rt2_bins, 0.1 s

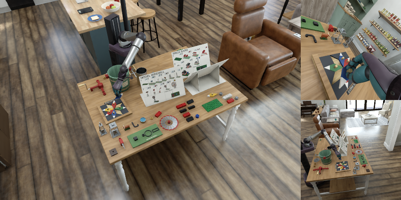R 482 -510 146, 2 -19 -98, 24 -95 19, 6, tips 15 35 125, 24 56 126, 6 56 126, -9 41 64, -22 39 57. Base. Camera 1702 -1330 1556, -49 49 -72, 75 66 -5

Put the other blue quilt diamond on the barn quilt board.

0 128 121 119 128 128 123 255 128 128 128 128 128 128 128 128 128 128 128 128 128 128 128 128 128 128
